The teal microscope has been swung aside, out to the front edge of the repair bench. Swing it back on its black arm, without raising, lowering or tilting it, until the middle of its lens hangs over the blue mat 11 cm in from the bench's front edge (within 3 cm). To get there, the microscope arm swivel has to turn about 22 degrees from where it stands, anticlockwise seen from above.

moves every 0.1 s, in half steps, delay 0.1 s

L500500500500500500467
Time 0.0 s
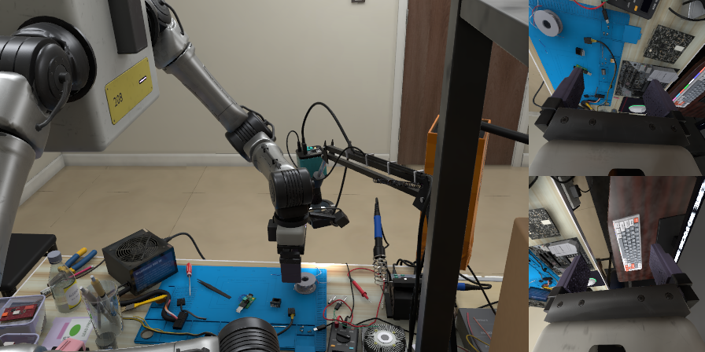C526 R485649349500600500486500401094e404595346 L502654461500600500486500401094e481612540

L497490506499504499500
L490474516494510497500
L486456526491516494500
L483438534489522492500
L485424536489526492500
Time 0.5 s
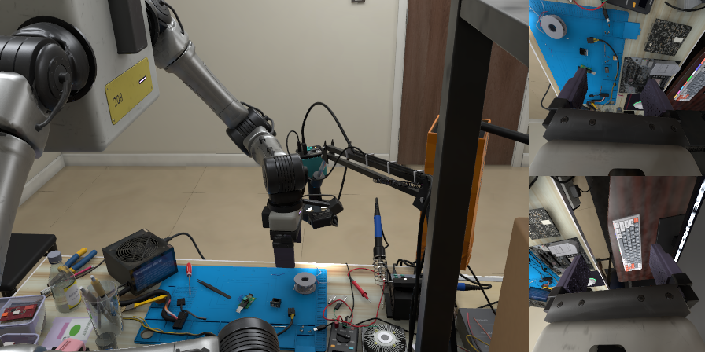C526 R485649349500600500486500401094e404595346 L500649464502600496479497402084e482611545

L488416535491530492500
L495412528494532494500
L502408521497532494500e545454522
L513406513499534496500e572424515
L523408505503534497500e589398509
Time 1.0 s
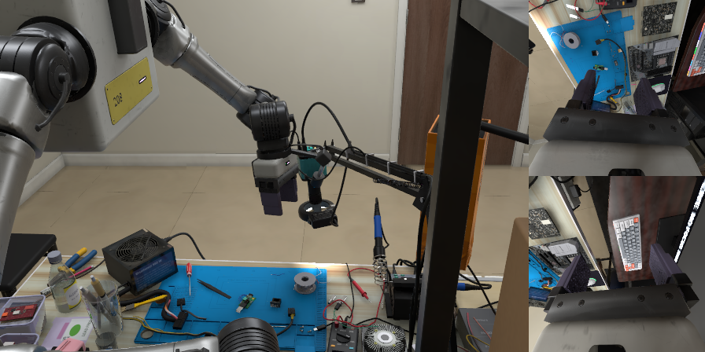C526 R485649349500600500486500401094e404595346 L498623473508599486449492414061e488603557

L533414501507532499500e586388501
L541418495508532500500e572396489
L548422488507534501500e559400482
L555428484509532503500e548412477
L562434482510532501500e541412476
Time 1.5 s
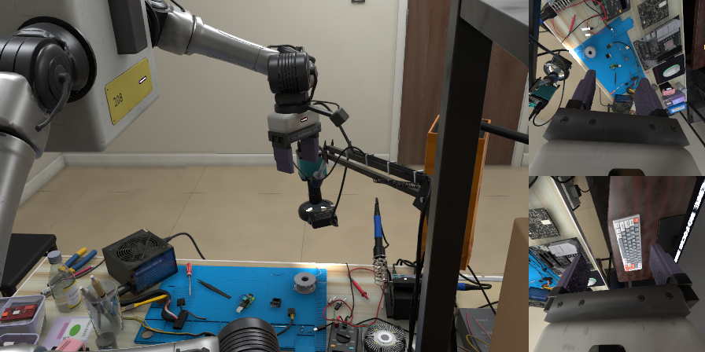C526 R485649349500600500486500401094e404595346 L508600472505599490425497434061e509575556

L569440481510532501500e535412476
L575444481508532500500
L576450479507532501500
L573458479506530503500
L569466484504528501500
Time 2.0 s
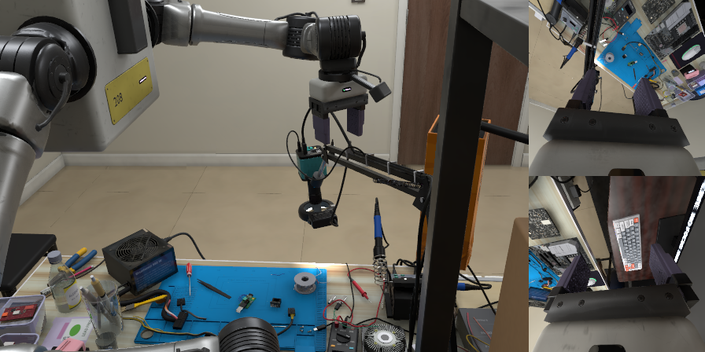C526 R485649349500600500486500401094e404595346 L528585467501600498408500460061e518555548

L554476488503522500500
L537486491503514500500
L520494494501508499500
L508498500
hold
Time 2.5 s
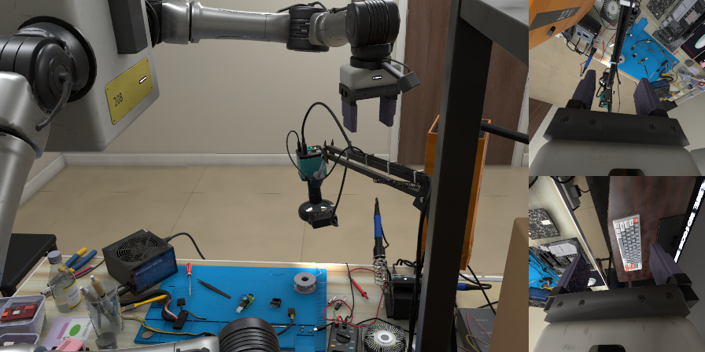C526 R485649349500600500486500401094e404595346 L539580464500600500403500475061e519549542

hold
L500502497
L508516480
L515534462500500500491
L515548456
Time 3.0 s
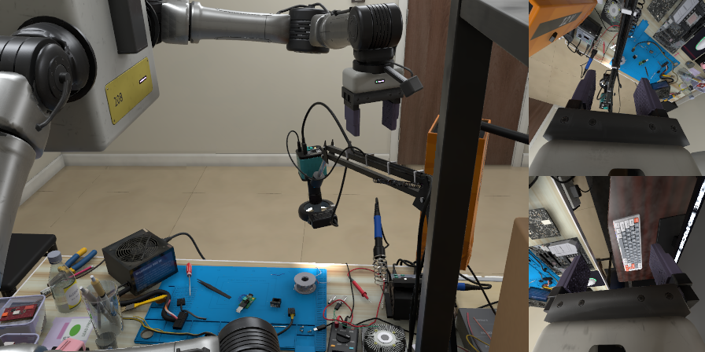C526 R485649349500600500486500401094e404595346 L541582461500600500403500475061e519550540

L512554462500500500477
L510550476
L504538487
L501522496
L500506497
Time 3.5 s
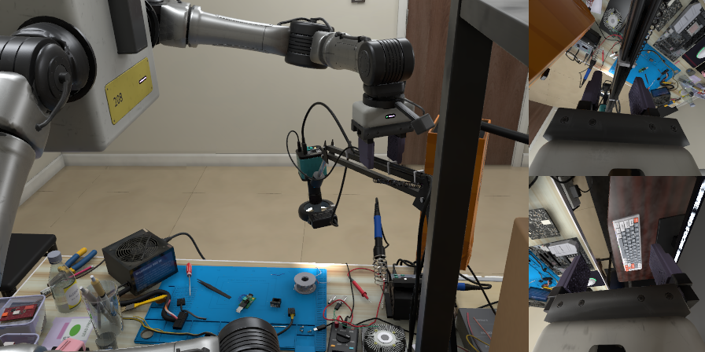C526 R485649349500600500486500401094e404595346 L543594454500600500403500475040e518556532

hold
L500498500500500500462
hold
hold
hold
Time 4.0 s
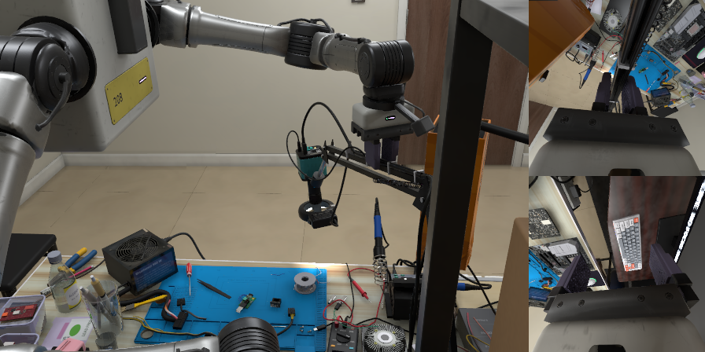C526 R485649349500600500486500401094e404595346 L543595454500600500403500475016e518556531

hold
hold
hold
hold
L493500499500496500500
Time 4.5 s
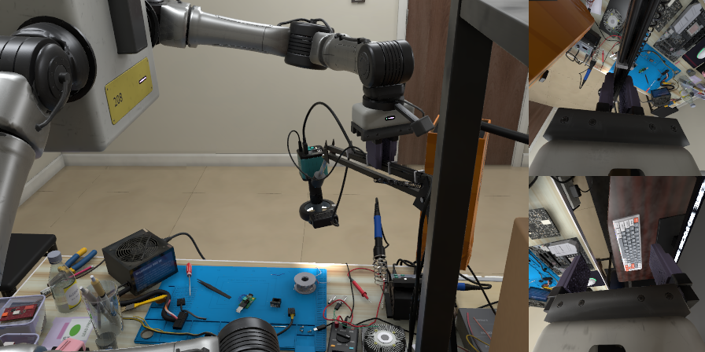C526 R485649349500600500486500401094e404595346 L543595454500600500403500475013e518556531

L484500496500494500500
L472500492500488500500
L460500486500482500500
L450500482500478500500e499504493
L446500478499476501500
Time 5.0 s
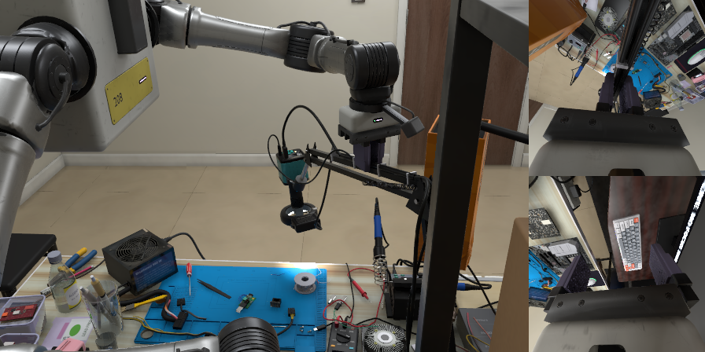C526 R485649349500600500486500401094e404595346 L536595452501600500407501465013e518557531

L445500474499476501500
L445500471499476501500
L452500472500478500500
L462500474500482500500
L474500480499486501500
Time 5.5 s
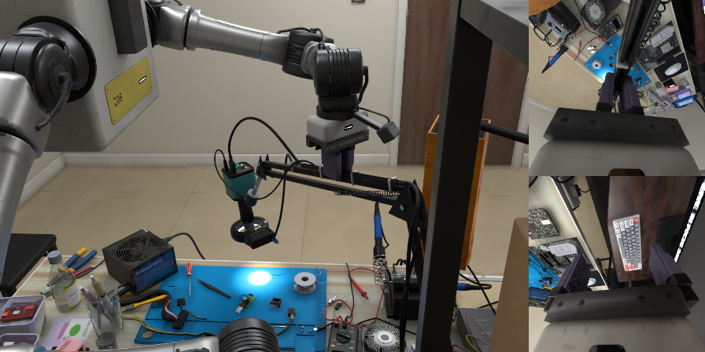C526 R485649349500600500486500401094e404595346 L522595445501600500416501446013e517560526

L484500487499492501500
L493500493500496500500
hold
hold
hold
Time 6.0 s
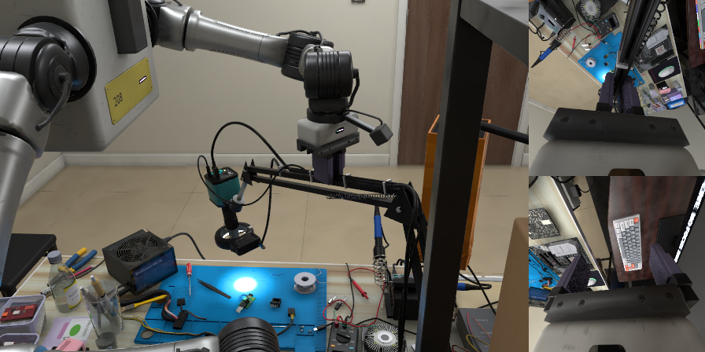C526 R485649349500600500486500401094e404595346 L518595442501600500419500441013e516561523

L501500499500498500522
hold
hold
hold
hold
hold
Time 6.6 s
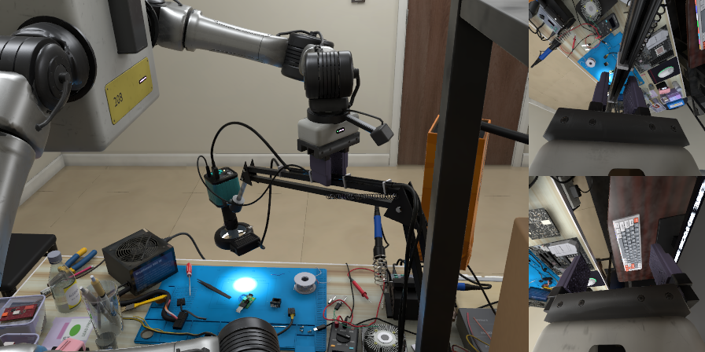C526 R485649349500600500486500401094e404595346 L518595442501600500420500440030e516561523

hold
hold
L500490500500500500540
L500470500500502500540e506478500
L500448500500502500540e513446501
L501426501500500500540e517416503
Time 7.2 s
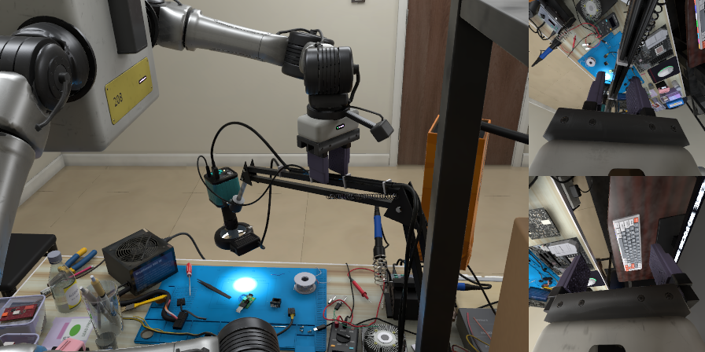C526 R485649349500600500486500401094e404595346 L518592442500600500420500440035e517559523

L501414501500500500540e514410503
L500414500500500500540e507426499
L499428499500500503540e504432499
L500450500500500503533e501444501
L501472501
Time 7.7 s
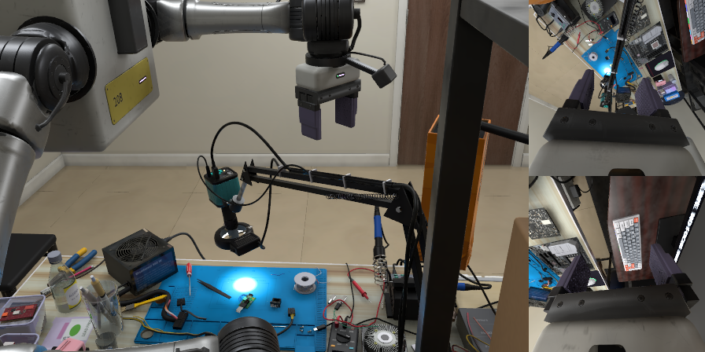C526 R485649349500600500486500401094e404595346 L518570442500600500420500441070e520537523

L500488500
hold
hold
hold
hold
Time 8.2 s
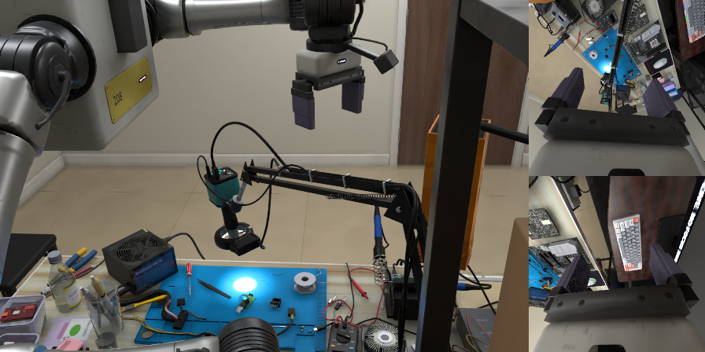C526 R485649349500600500486500401094e404595346 L518567442500600500420500441094e520534523

hold
hold
hold
hold
hold
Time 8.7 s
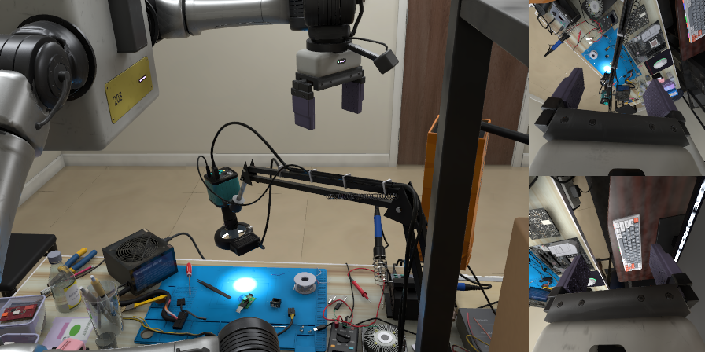C526 R485649349500600500486500401094e404595346 L518567442500600500420500441094e520534523

hold
hold
hold
hold
hold
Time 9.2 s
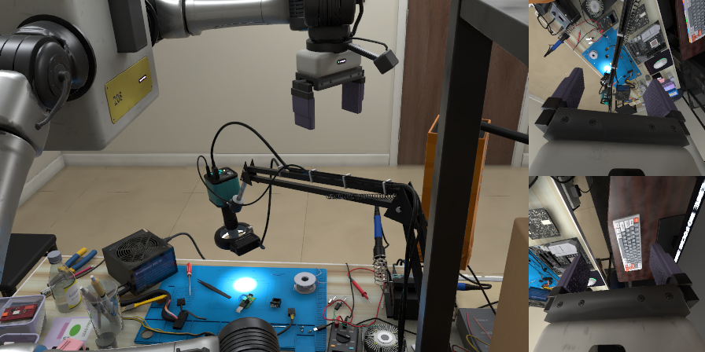C526 R485649349500600500486500401094e404595346 L518567442500600500420500441094e520534523

done
